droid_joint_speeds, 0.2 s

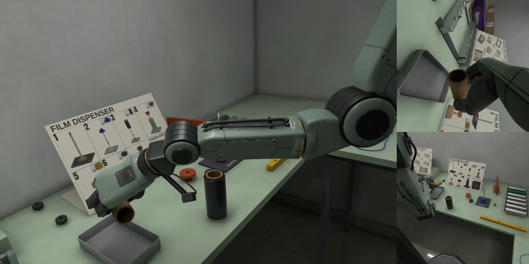R joints -88 15 77 -19 -38 -37, 173 660 130, 64 33 -69, -47 88 -1, 38, tips 20 27 149, 31 84 150, 8 84 150, -13 52 67. Torso joints 801. Camera -444 449 538, 93 0 -37, -3 -100 -8

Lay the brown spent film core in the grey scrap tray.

[-0.13, 0.09, -0.43, -0.27, 0.38, 0.20, 0.80, 0.000, 0.000, 0.000, 0.000, 0.000, 0.000, 0.000, 0.000, 0.000, 0.000, 0.000, 0.000, 0.000]
